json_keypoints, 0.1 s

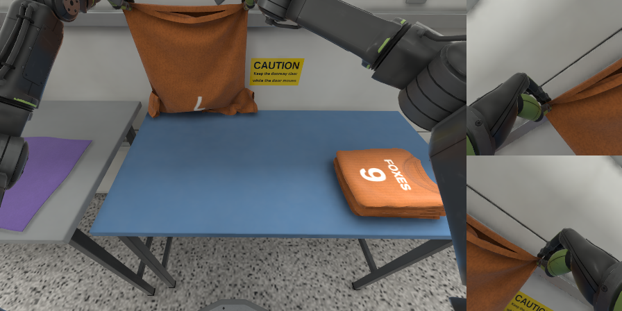R 764 -33 1146, 75 11 -65, 64 9 76, 0, tips 17 35 124, 21 49 125, 4 46 125, -13 47 122, -28 48 110. L 766 276 1144, 76 -10 -65, -64 8 -76, 0, tips 16 -35 123, 22 -49 125, 6 -48 126, -12 -47 122, -27 -48 109. Base. Head 0 47. Camera 104 2 1268, 68 0 -73, 0 -100 0
{"right": {"points": [673.2, -46.5, 1223.6, 757.2, -33.7, 1138.3, 770.0, -31.9, 1153.5], "thumb": [16.6, 35.0, 123.6], "index": [21.3, 49.2, 125.3], "middle": [4.0, 46.0, 124.6], "ring": [-12.6, 46.9, 121.8], "little": [-27.9, 48.4, 109.6]}, "left": {"points": [675.3, 288.1, 1221.7, 759.6, 276.8, 1136.4, 772.4, 275.2, 1151.7], "thumb": [16.3, -34.8, 123.5], "index": [21.6, -49.1, 125.3], "middle": [5.5, -47.8, 126.0], "ring": [-12.4, -47.1, 122.0], "little": [-27.1, -48.4, 108.7]}, "base": [0.0, 0.0, 0.000], "head": [0.002, 0.819]}

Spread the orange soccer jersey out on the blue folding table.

{"right": {"points": [663.3, -60.7, 1220.0, 745.0, -48.0, 1132.4, 758.3, -46.2, 1147.3], "thumb": [20.1, 69.8, 105.6], "index": [18.2, 26.5, 113.3], "middle": [5.3, 36.7, 119.3], "ring": [-12.6, 47.8, 121.8]}, "left": {"points": [665.5, 273.4, 1217.6, 747.5, 262.5, 1130.0, 760.7, 260.7, 1144.9], "thumb": [20.0, -70.6, 105.5], "index": [18.3, -26.9, 114.1], "middle": [4.9, -36.0, 119.1], "ring": [-12.5, -47.2, 122.0]}, "head": [0.000, 0.820]}
